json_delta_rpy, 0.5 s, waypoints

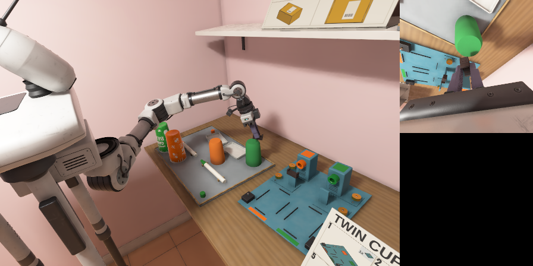R 866 -7 980, 21 -25 -95, 73 69 -2, 17. Base. Camera 271 -697 1508, 37 80 -48, 86 -48 -15

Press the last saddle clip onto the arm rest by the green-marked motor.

{"arm": {"position": {"x": 9.6, "y": -193.2, "z": -26.5}, "rotation": {"roll": -4.5, "pitch": -3.7, "yaw": -26.8}, "grip": 0.00}, "base": {"forward": 0.1, "left": -0.1, "turn_left": 0.0}}
